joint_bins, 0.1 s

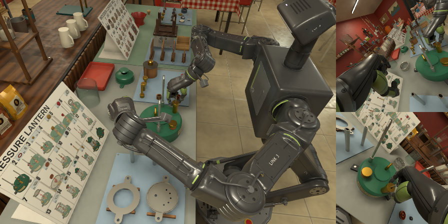R joints 84 32 -82 129 52 -92 83, 410 -44 124, 0 1 -100, 98 18 0, 11, tips 5 28 124, 19 64 125, 7 44 73, -10 42 64, -22 40 58. L joints 91 53 -78 80 129 -59 -47, 563 191 245, 14 -34 -93, -37 85 -37, 28, tips 16 -17 107, 16 -76 108, 6 -44 74, -10 -40 66, -21 -39 59. Torso joints 345. Base. Camera 409 705 808, 3 -71 -71, -99 -9 5

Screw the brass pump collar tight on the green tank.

128 128 128 128 128 128 128 0 126 127 128 128 128 128 128 128 128 128 128 128 128 128 128 128 128 128 128 128 128 128 74 128 128 128 128 128 128 128 128 128 128 128 128 128 128 128 128 128 128 128
